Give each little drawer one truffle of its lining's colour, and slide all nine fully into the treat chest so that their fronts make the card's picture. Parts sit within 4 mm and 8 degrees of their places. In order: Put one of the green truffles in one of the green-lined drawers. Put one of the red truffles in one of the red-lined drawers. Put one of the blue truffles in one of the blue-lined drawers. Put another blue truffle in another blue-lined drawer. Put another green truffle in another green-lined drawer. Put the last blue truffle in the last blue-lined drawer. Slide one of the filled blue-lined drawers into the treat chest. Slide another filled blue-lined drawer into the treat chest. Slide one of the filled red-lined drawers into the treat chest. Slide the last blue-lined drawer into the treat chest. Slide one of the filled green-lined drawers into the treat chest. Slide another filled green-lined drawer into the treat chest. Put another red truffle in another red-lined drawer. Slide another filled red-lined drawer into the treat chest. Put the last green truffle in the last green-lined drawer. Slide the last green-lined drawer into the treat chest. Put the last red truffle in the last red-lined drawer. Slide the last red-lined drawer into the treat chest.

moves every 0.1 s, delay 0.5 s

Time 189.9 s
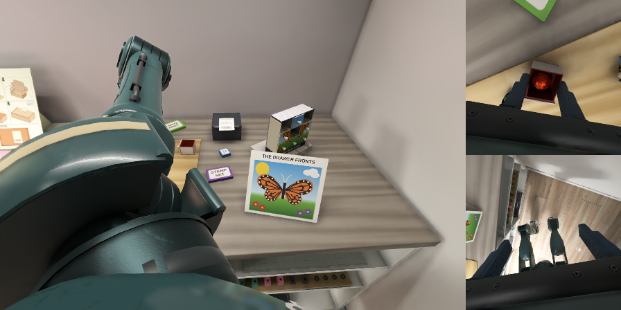C541 R591542258500600500554500416110e600502185 L416620411500600500583500445046e455533355 E557540

L500491499500501500506
L501496499
L500505499
L500507500
L499504500500500500513
L500501500
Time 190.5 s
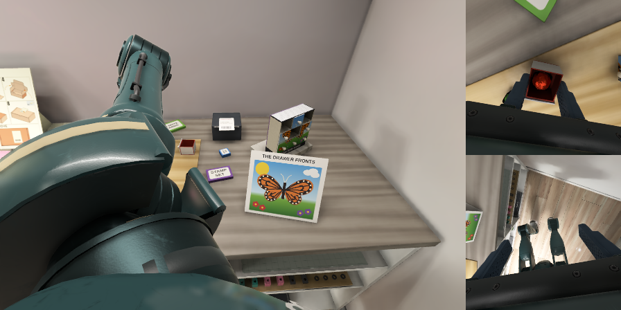C541 R591542258500600500554500416110e600502185 L416618411500600500583500444045e456532355 E557540

hold
hold
hold
hold
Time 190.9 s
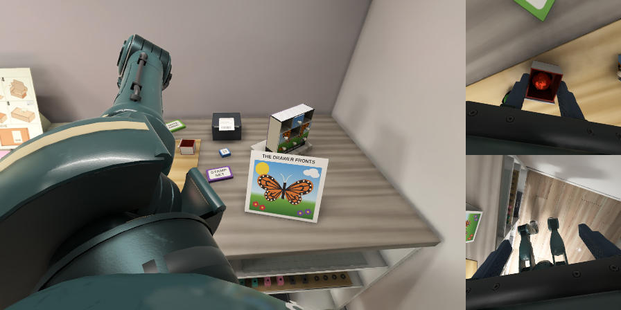C541 R591542258500600500554500416110e600502185 L416620411500600499583500444049e455533355 E557540

hold
L500500501
hold
L499501500
hold
L500500500500499500496
hold
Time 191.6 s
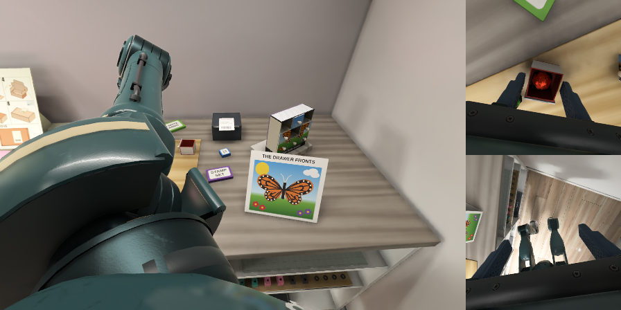C541 R591542258500600500554500416110e600502185 L416620411500600500583500444058e455533355 E557540

L500500500500500500496
hold
L500500500500500500496
L500500500
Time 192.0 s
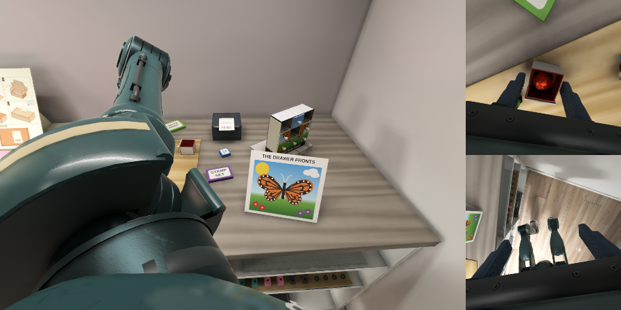C541 R591542258500600500554500416110e600502185 L416620411500600500583500444054e455533355 E557540

L500500500500500500496
hold
L500500500500500500496
hold
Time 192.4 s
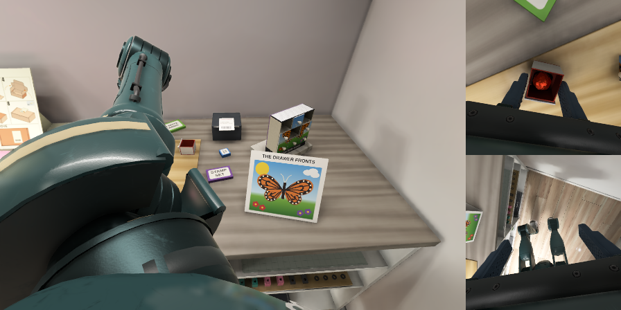C541 R591542258500600500554500416110e600502185 L416620411500600500583500444046e455533355 E557540

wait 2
L500495500
L501491500
L501496500500501500506
L500505499
L499507499500500500500
L500504500500499500513
hold
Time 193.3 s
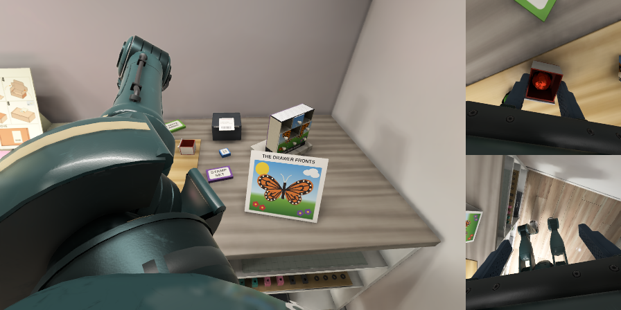C541 R591542258500600500554500416110e601502185 L416619411500600500583500444045e456532355 E557540

hold
hold
hold
L500500500
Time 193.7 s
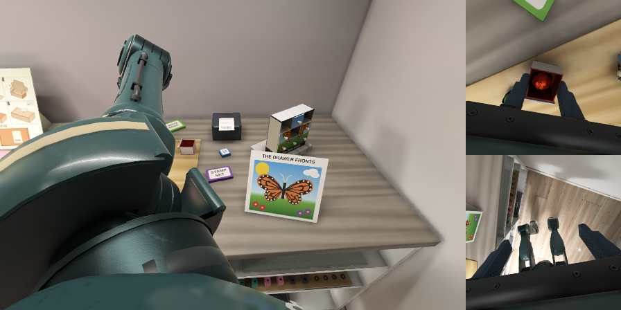C541 R591542258500600500554500416110e601502185 L416620411500600500583500444045e456533355 E557540

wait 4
L499499500
hold
L500501500
L500501501500500500496
hold
L500500500500500500496
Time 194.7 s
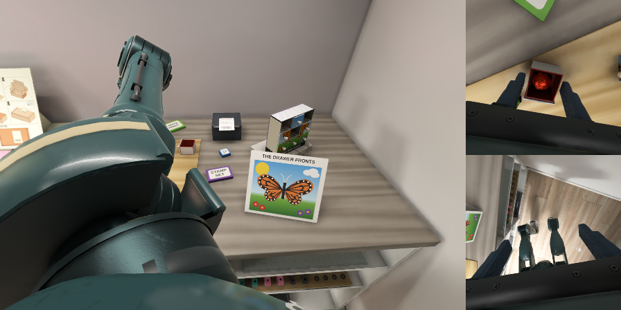C541 R591542258500600500554500416110e600502185 L416620411500600500583500444058e455533355 E557540

hold
L500500500500500500496
hold
L500500500500500500496
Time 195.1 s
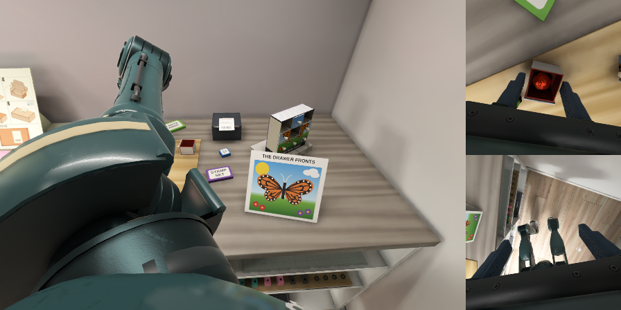C541 R591542258500600500554500416110e600502185 L416620411500600500583500444054e455533355 E557540

hold
L500500500500500500496
hold
hold
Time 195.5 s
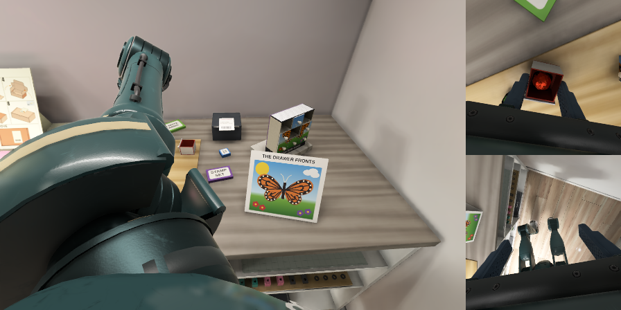C541 R591542258500600500554500416110e600502185 L416620411500600500583500444046e455533355 E557540

L500495500
L501491499500500500506
L501496500
L500504500
L499507500
L500504500500500500513
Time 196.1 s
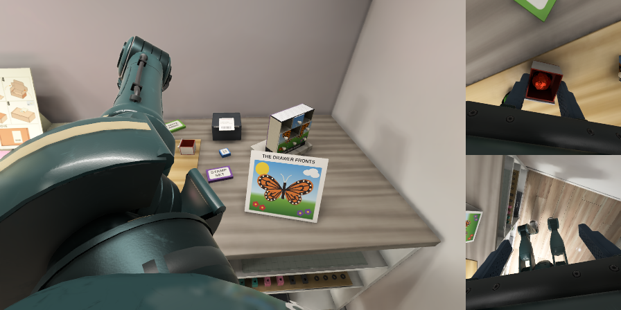C541 R591542258500600500554500416110e600502185 L416619411500600499583500444045e455533355 E557540

hold
hold
hold
hold
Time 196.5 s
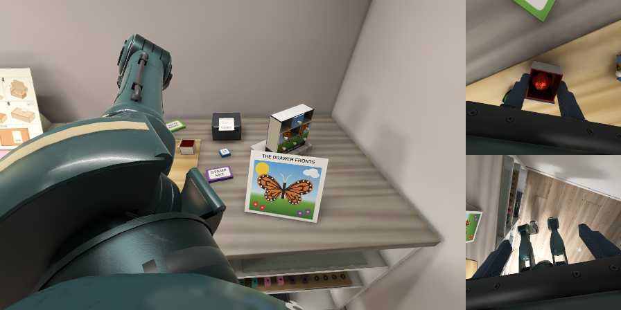C541 R591542258500600500554500416110e601502185 L416619411500600499583499444045e456533355 E557540

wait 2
L499500500
hold
L499501500
L500501500500500500496
hold
L500500500500500500496
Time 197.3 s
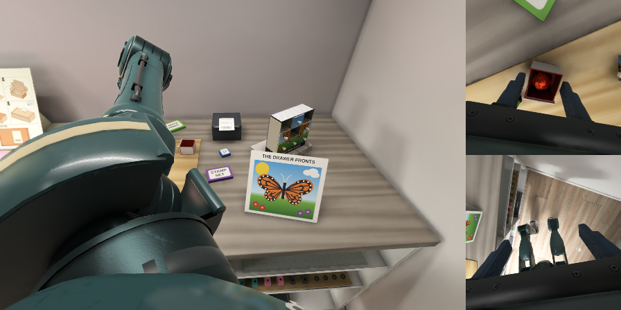C541 R591542258500600500554500416110e600502185 L416620411500600499583500444058e455533355 E557540

hold
L500500500500500500496
hold
L500500500500500500496
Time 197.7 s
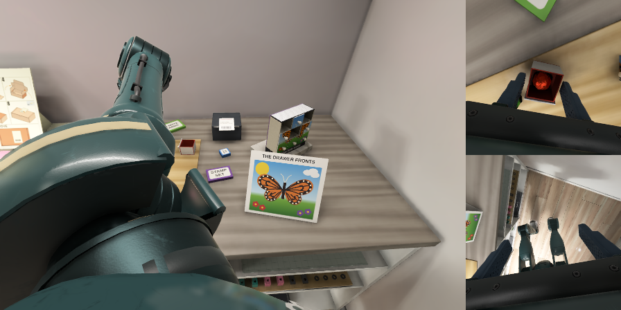C541 R591542258500600500554500416110e600502185 L416620411500600499583500444054e455533355 E557540

hold
L500500500500500500496
hold
hold
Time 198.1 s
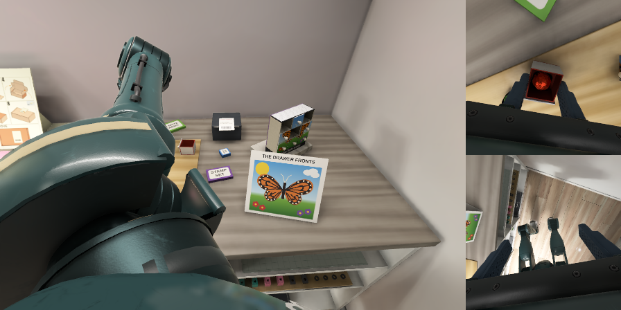C541 R591542258500600500554500416110e600502185 L416620411500600499583500444046e455533355 E557540

hold
L500495500
L501491500500500500506
L502496500
L501504499
L499507499
L499504500500500500513
hold
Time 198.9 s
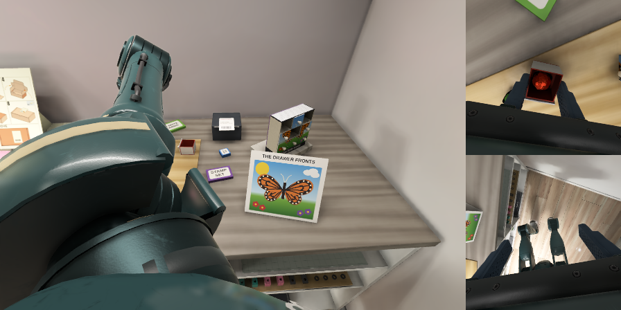C541 R591542258500600500554500416110e600502185 L416618411500600500583500444045e456532355 E557540

hold
hold
hold
hold
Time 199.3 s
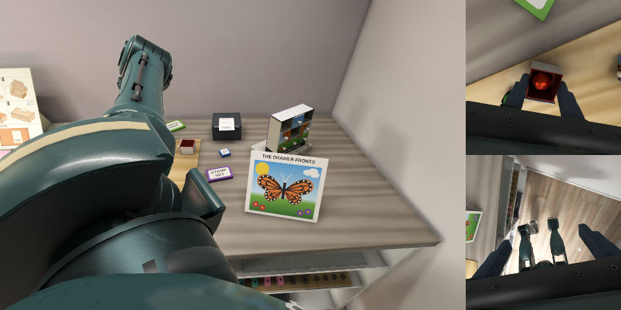C541 R591542258500600500554500416110e601502185 L416620410500600499583499444045e456533355 E557540

hold
L499499500
L499500500
L500501500
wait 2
L500500500500499500496
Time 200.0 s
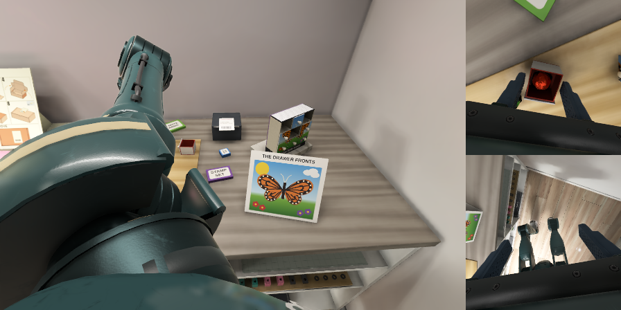C541 R591542258500600500554500416110e600502185 L416619411500600499583500444058e456533355 E557540

hold
L500500500500500500496
hold
L500500500500500500496
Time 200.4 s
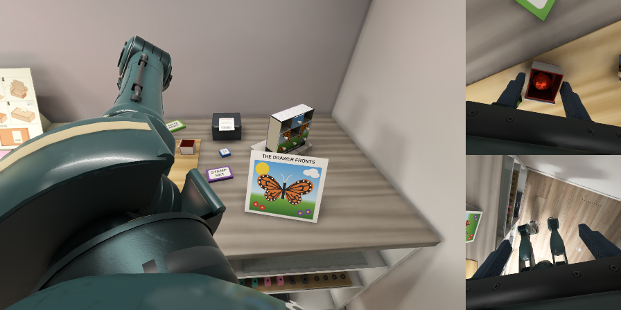C541 R591542258500600500554500416110e600502185 L416620411500600499583500444058e455533355 E557540

hold
L500500500500500500496
hold
L500500500500500500496
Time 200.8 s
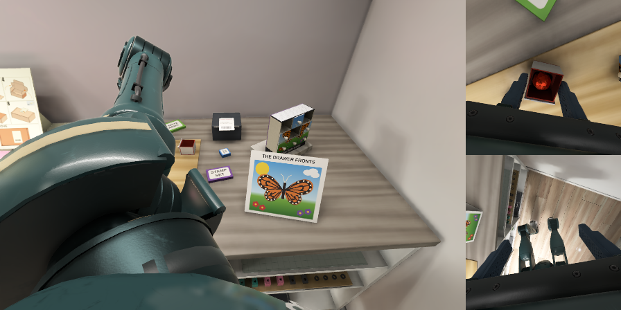C541 R591542258500600500554500416110e600502185 L416620411500600499583500445047e456533355 E557540

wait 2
L500495500
L501491500500501500500
L501496500500501500506
L500505500
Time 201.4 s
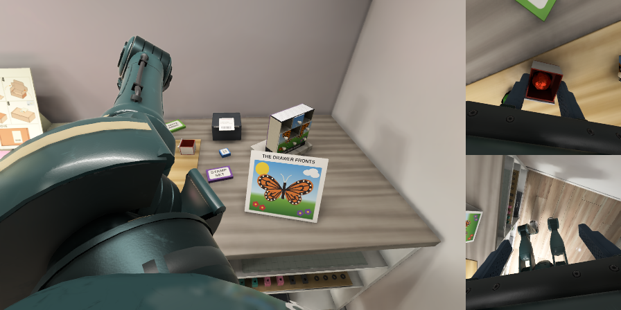C541 R591542258500600500554500416110e600502185 L416620411500600499583500445045e456533355 E557540

L499507500
L500504500500500500513
hold
hold
hold
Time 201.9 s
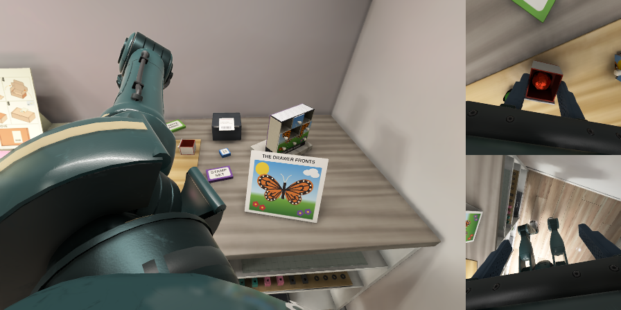C541 R591542258500600500554500416110e600502185 L416618411500600500583500444045e456532356 E557540

hold
hold
hold
L499499501
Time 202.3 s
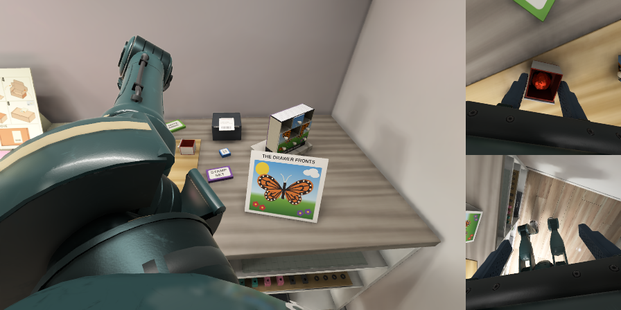C541 R591542258500600500554500416110e600502185 L416620411500600499583500444058e456533356 E557540

L499500501
L499501500
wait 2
L500500500500500500496
hold
L500500500500500500496
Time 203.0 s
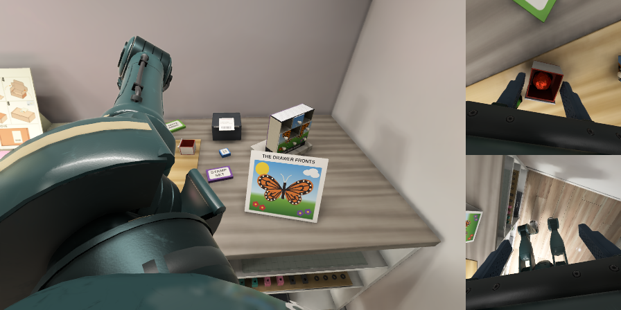C541 R591542258500600500554500416110e600502185 L416620411500600499583500444058e455533356 E557540

hold
L500500500500500500496
hold
L500500500500500500496
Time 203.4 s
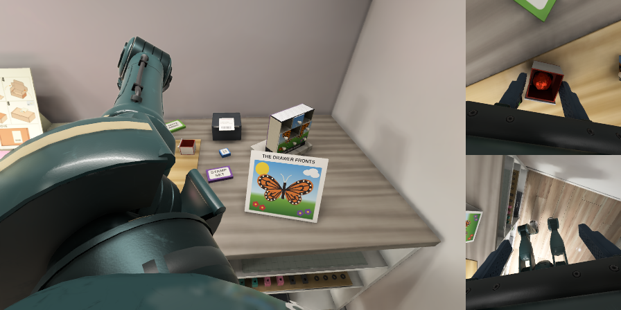C541 R591542258500600500554500416110e600502185 L416620411500600499583500444054e455533356 E557540

hold
L500500500500500500496
hold
hold
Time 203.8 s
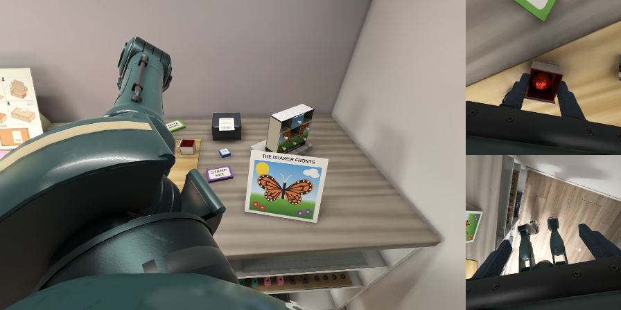C541 R591542258500600500554500416110e600502185 L416620411500600499583500444045e455533356 E557540

hold
L501495500
L501491500500500500506
L501496499
L500505499
L500507500
L499504500500500500513
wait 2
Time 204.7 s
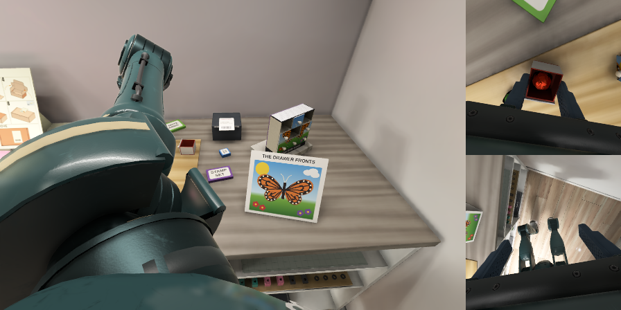C541 R591542258500600500554500416110e600502185 L416618411500600500583500444045e456532355 E557540

hold
hold
hold
hold
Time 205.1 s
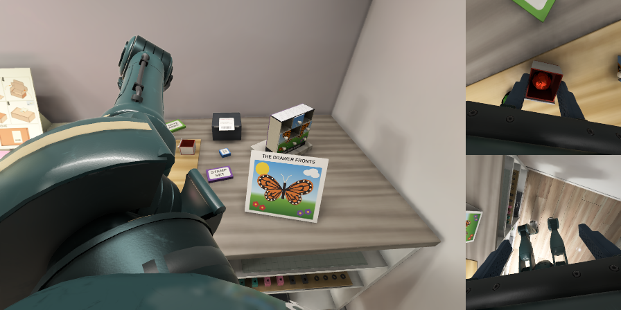C541 R591542258500600500554500416110e600502185 L416620411500600499583500444050e456533356 E557540

L500499501
L500500501
hold
L500501500
hold
L500500500500500500496
hold
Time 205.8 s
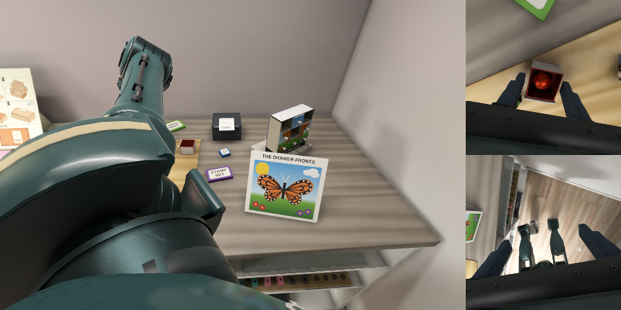C541 R591542258500600500554500416110e600502185 L416619411500600500583500444058e456533356 E557540

L500500500500500500496
hold
L500500500500500500496
hold
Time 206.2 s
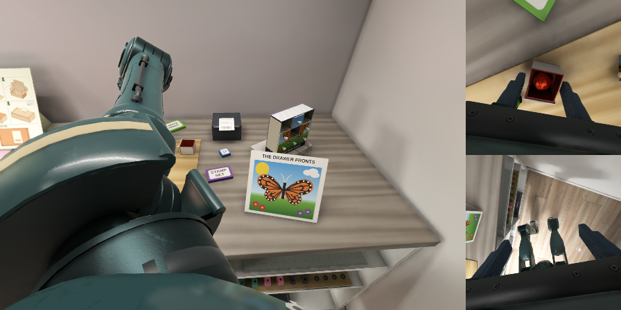C541 R591542258500600500554500416110e600502185 L416620411500600499583500444055e456533356 E557540

L500500500500500500496
hold
hold
L500500500500500500496
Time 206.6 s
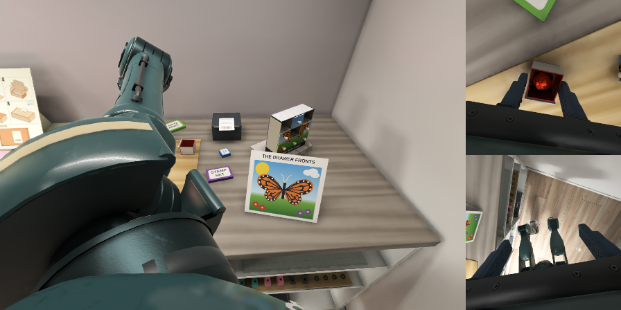C541 R591542258500600500554500416110e600502185 L416620411500600499583500444047e456533356 E557540

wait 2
L500495500e499495499
L501491500e500492499
L501496500
L500505499
L499507499
L499504500500500500513
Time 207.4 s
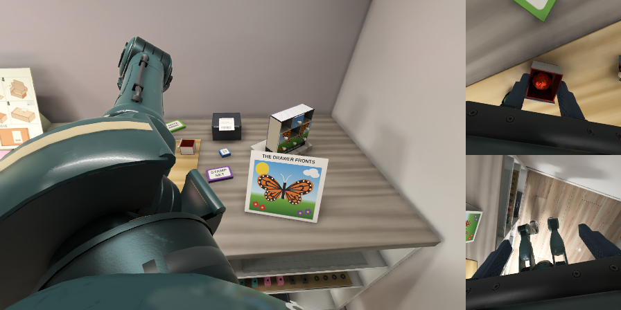C541 R591542258500600500554500416110e600502185 L416620411500600499583500444045e455533355 E557540

hold
hold
hold
hold
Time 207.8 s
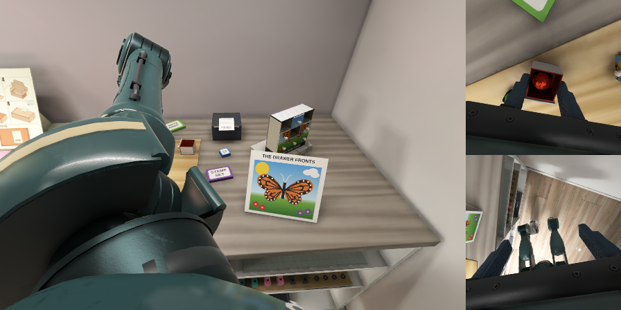C541 R591542258500600500554500416110e600502185 L416619411500600499583500444045e455532355 E557540

hold
hold
L499499500
L499500500
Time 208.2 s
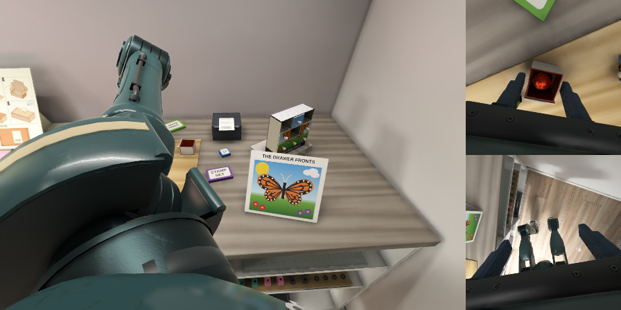C541 R591542258500600500554500416110e600502185 L416620411500600499583500444058e455533355 E557540

hold
L500501500
hold
L500500500500500500496
hold
L500500500500500500496
hold
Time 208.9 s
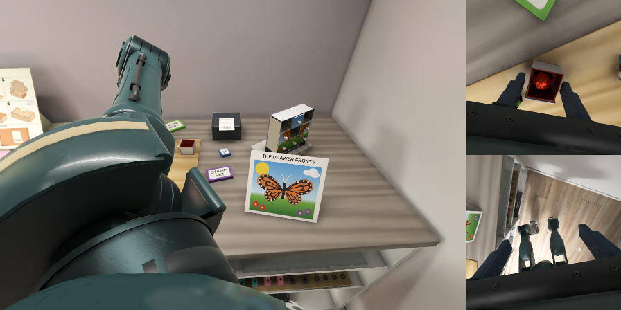C541 R591542258500600500554500416110e600502185 L416620411500600499583500444058e455533355 E557540

L500500500500500500496
hold
L500500500500500500496
hold
hold
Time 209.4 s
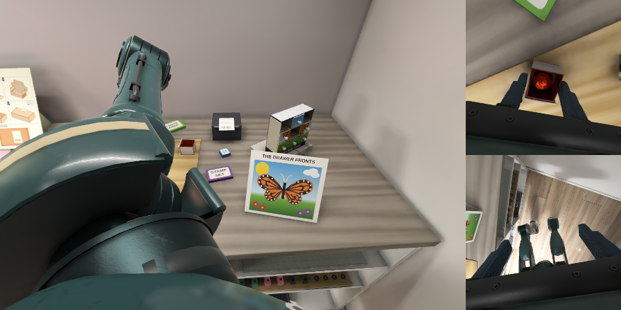C541 R591542258500600500554500416110e600502185 L416620411500600499583500444051e455533355 E557540

L500500500500500500496
hold
hold
L501495500
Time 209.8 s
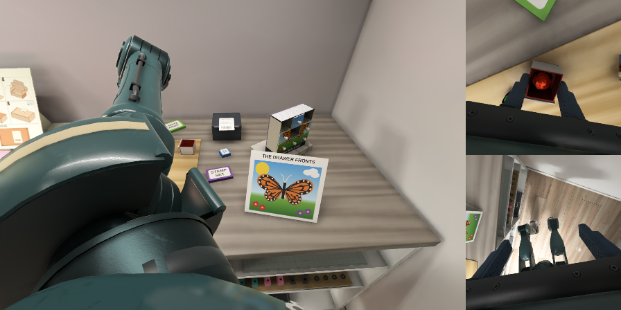C541 R591542258500600500554500416110e600502185 L416620411500600499583500444045e455533355 E557540

L501492500
L501496500
L500504499
L500507500
L500504500500500500513
L500501500
hold
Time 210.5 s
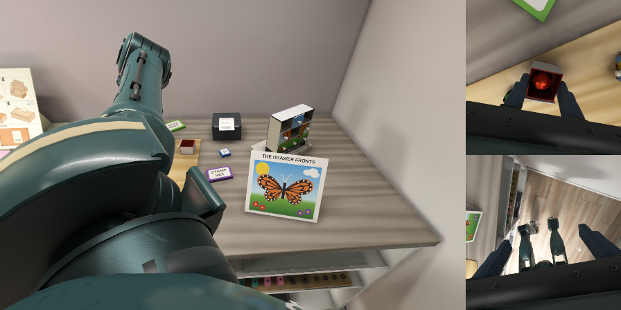C541 R591542258500600500554500416110e600502185 L416618411500600500583500444045e456531355 E557540

hold
hold
hold
hold
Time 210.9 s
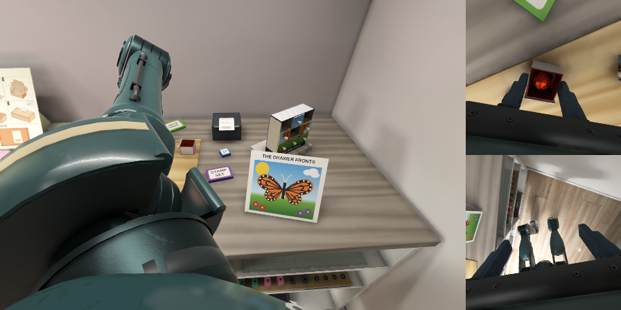C541 R591542258500600500554500416110e600502185 L416620411500600499583499444058e455533355 E557540

L499500501500499500500
hold
L500501500
hold
L500500500500500500496
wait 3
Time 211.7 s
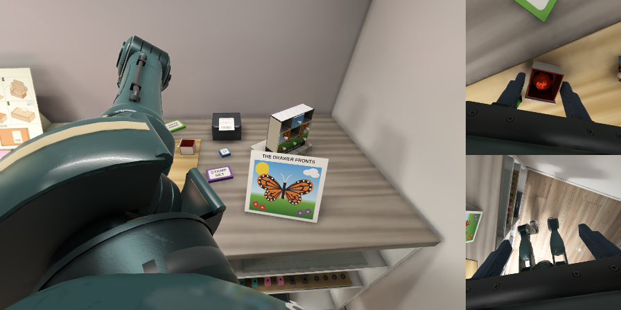C541 R591542258500600500554500416110e600502185 L416620411500600499583499445058e455533355 E557540

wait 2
L500500500500500500496
hold
L500500500500500500496
hold
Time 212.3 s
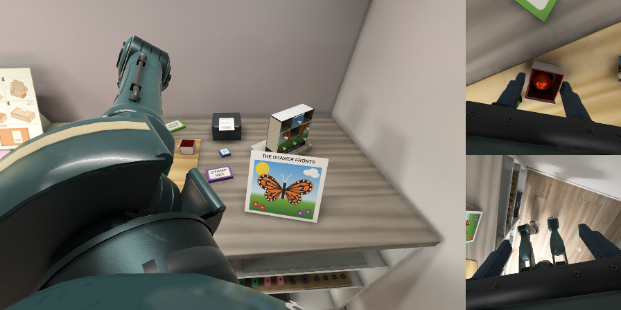C541 R591542258500600500554500416110e600502185 L416620411500600499583499445054e455533355 E557540

L500500500500500500496
hold
L500500500500500500496
hold
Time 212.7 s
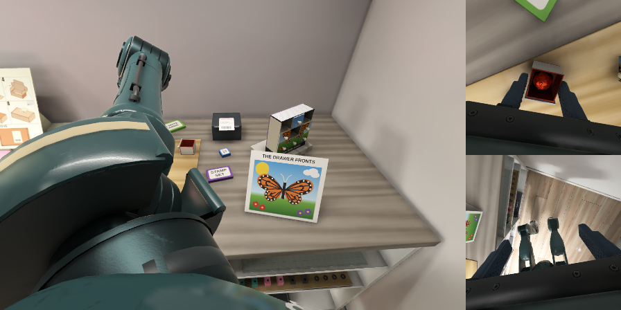C541 R591542258500600500554500416110e600502185 L416620411500600499583499445047e455533355 E557540

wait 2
L501495500500501500506
L501492500
L501496500
L500504499
L500507499
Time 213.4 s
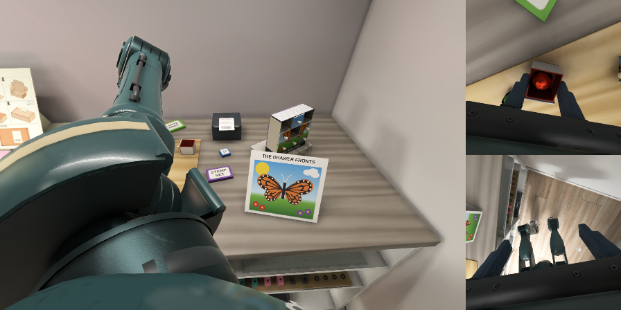C541 R591542258500600500554500416110e600502185 L416620411500600499583499445045e455533355 E557540

L499504500500500500513
L500501500
hold
hold
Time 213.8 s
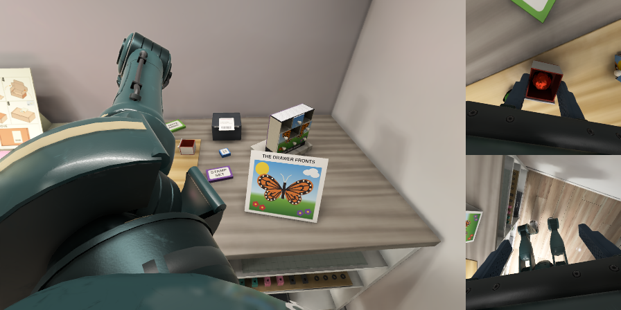C541 R591542258500600500554500416110e600502185 L416618411500600499583499444045e455532355 E557540

hold
hold
hold
L499500501
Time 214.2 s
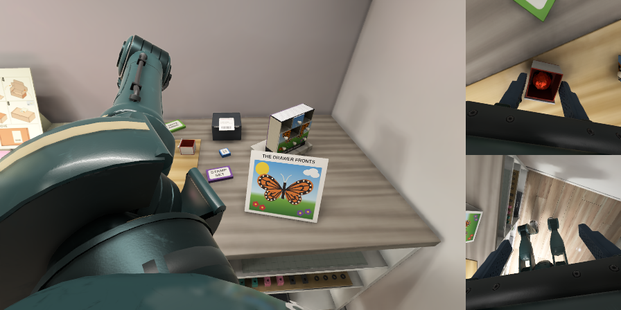C541 R591542258500600500554500416110e600502185 L416620411500600499583499444058e455533355 E557540

hold
L499501500
hold
L500501500500499501496
L500500500
L500500500500500500496
hold
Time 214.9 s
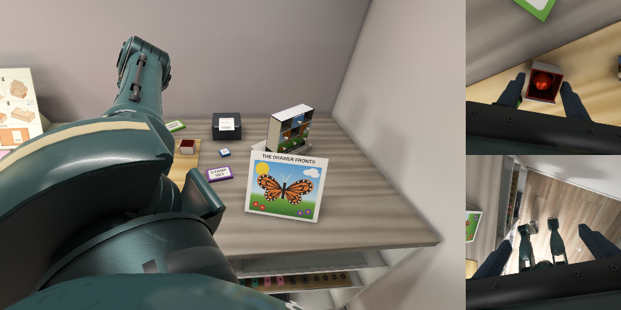C541 R591542258500600500554500416110e600502185 L416620411500600500583499444058e455533355 E557540

L500500500500500500496
hold
L500500500500500500496
hold
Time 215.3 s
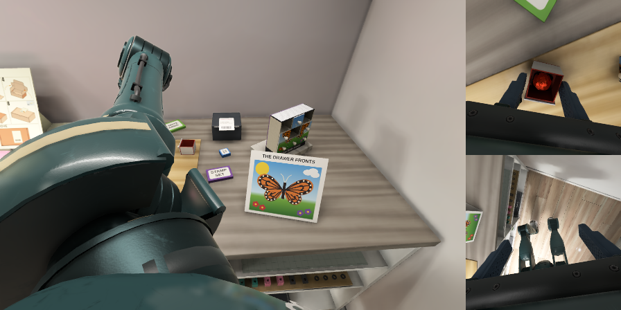C541 R591542258500600500554500416110e600502185 L416620411500600499583500445050e455533355 E557540

L500500500500500500496
hold
hold
L500500500500500500506
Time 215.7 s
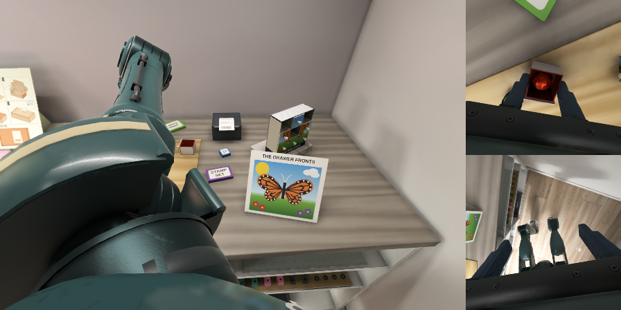C541 R591542258500600500554500416110e600502185 L416620411500600499583500445045e455533355 E557540

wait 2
L500495500
L501491500500501500500
L501496500
L500504499
L500507499
L500504500500500500513
hold
